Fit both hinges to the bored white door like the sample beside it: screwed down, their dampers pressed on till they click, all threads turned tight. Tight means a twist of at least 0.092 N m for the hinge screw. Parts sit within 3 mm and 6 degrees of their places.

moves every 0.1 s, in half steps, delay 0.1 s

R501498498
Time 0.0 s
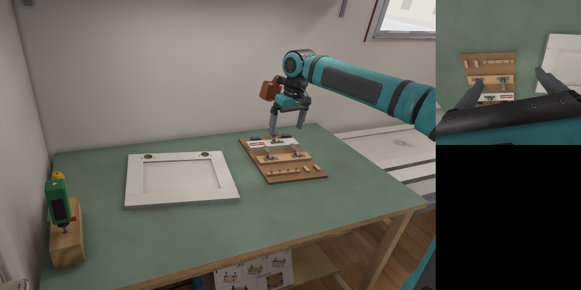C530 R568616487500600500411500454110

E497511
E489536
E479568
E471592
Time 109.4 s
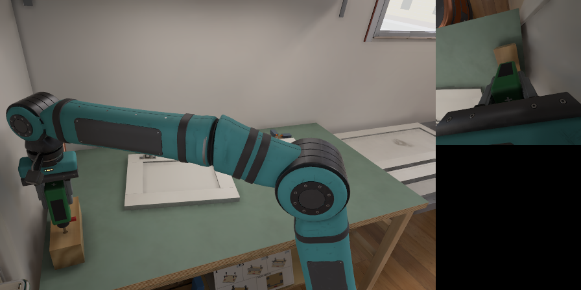C530 R414630393500600501409500460041

hold
R503496499500500500522
hold
hold
hold
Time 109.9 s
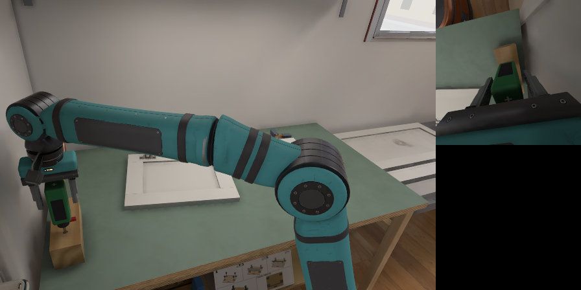C530 R414630393500600501409500460063

hold
hold
R503468499
R503438499
R503412499
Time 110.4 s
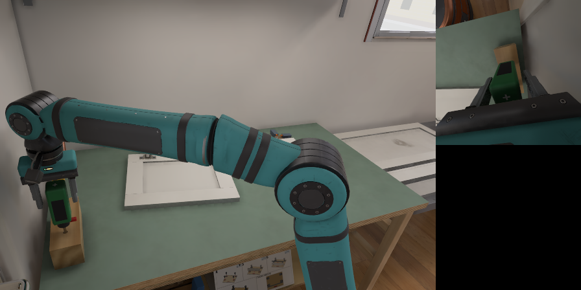C530 R414628393500600501409500460063

R504402500
R505394502
R511386509
R530396531
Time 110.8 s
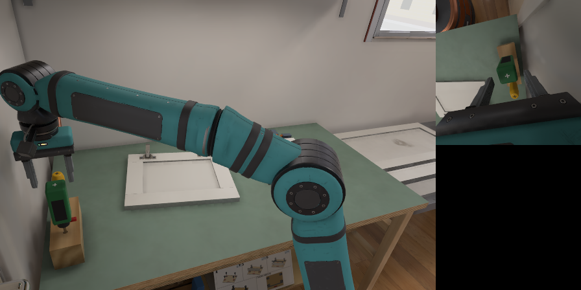C530 R414611393500600501409500460063

R552414556
R573446578
R584470592500502500504
R590490599
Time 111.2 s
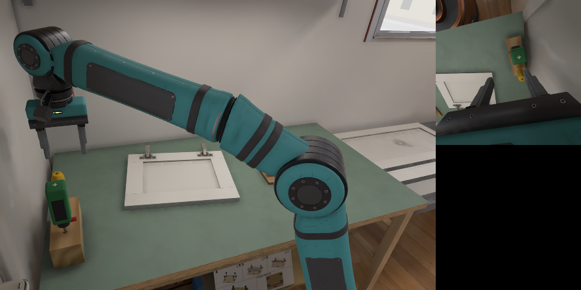C530 R420598400500600501408500460063

R593496602500502500500
R594496604500502500500
R595496604
R595496604
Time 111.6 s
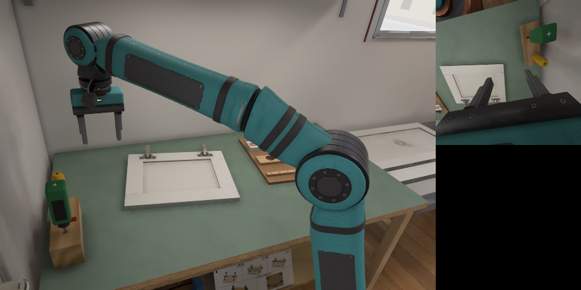C530 R437597420499600500408499461067

R594496605
R595498605503502499500
R593498604
R594498602
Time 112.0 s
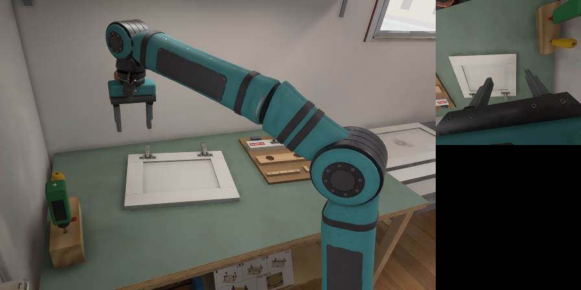C530 R453598438499600500408500462067

R595496604500502500500
R595498606
R595496606500502500500
R594498603
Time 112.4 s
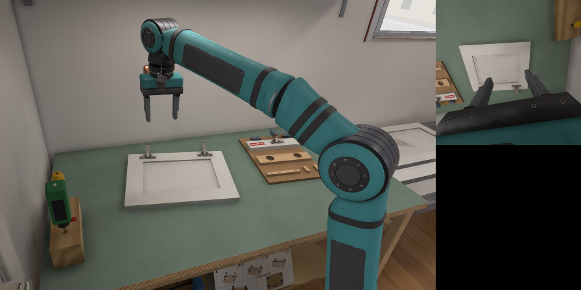C530 R468598456499600500407499462067

R594496603503502499500
R594498605
R594498604501502498500
R594498606500502500500
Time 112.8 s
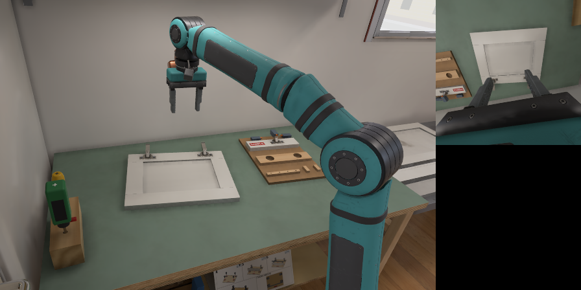C530 R484597474499600500407500463067

R594498606
R594498605502502501500
R595496603503502499500
R595496603
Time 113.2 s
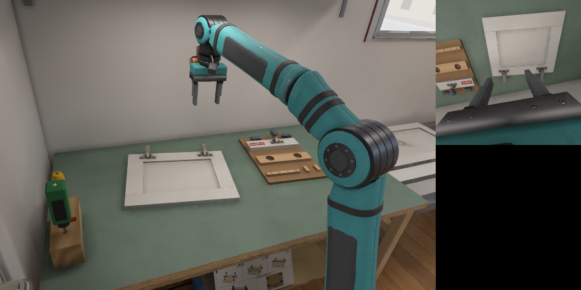C530 R500598492499600500407499464067

R593498604501502498500
R593498605
R593498605
R593498605501502498500
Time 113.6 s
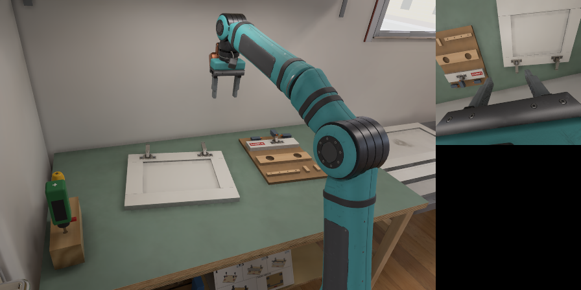C530 R515597510499600500406499465067

R592498602
R591504601
R586512597500502500500
R579530588
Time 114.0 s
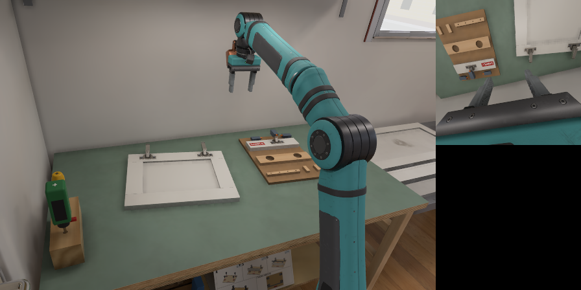C530 R531598528500600500406500466067

R570550578500502500500
R560578566
R550598556503502499500
R545614547
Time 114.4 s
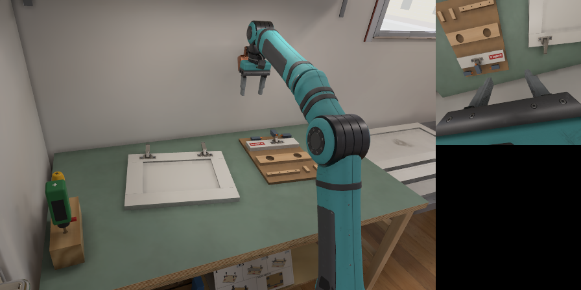C530 R543607541499600499406499467067

R542620544
R540622543500502500500
R540622545500502500500
R540620545
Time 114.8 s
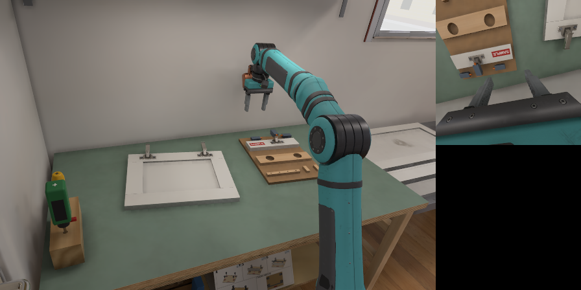C530 R550628550500600500405499468067

R540618545
R534606539503502499500
R528586530
R518552516
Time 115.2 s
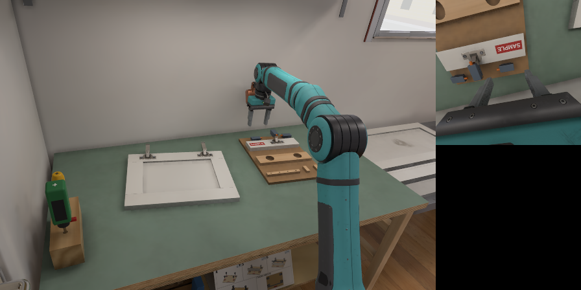C530 R556646557500600500405499469067

R508522507500500500500
hold
hold
hold
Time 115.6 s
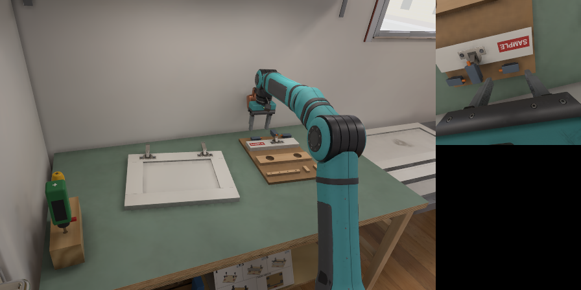C530 R558653559500600500405500469067

hold
hold
R495496496
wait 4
R499516496500502500500
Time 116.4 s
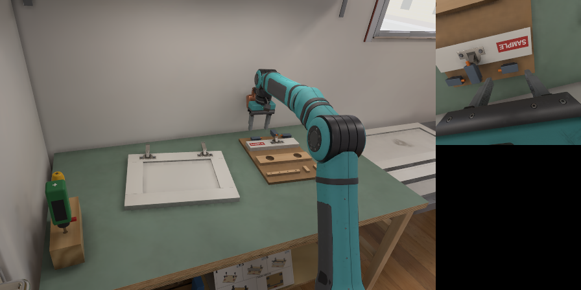C530 R558653559500600500405500469067

R499536496500504500500
R499552496500506500500
R499550496
R501544496
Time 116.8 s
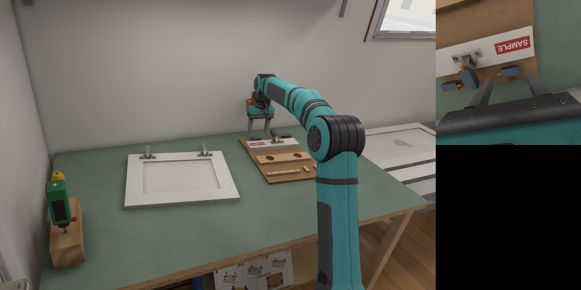C530 R558659559500600500404500471067

R501532496
R501520496
R499508498
hold
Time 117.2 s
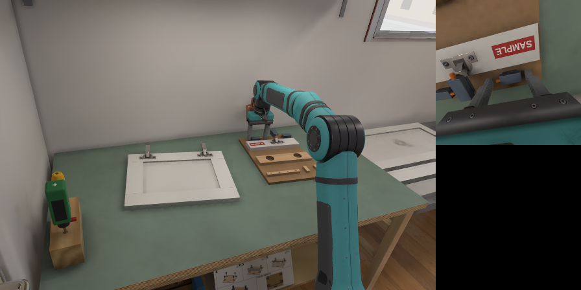C530 R558665558500600500404500472067

hold
R499496498500500500460
R499496498500500500460
R499496498502500501460
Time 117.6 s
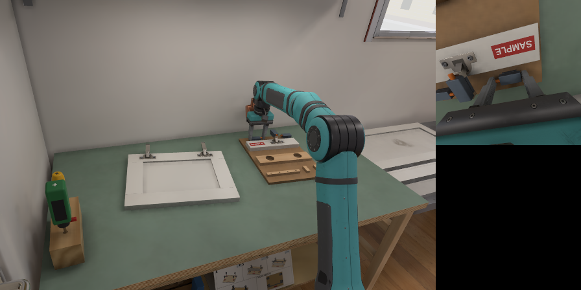C530 R558665558500600500404500472052

R501498498502500501490
R501496498500500500490
R501498498500502500490
hold
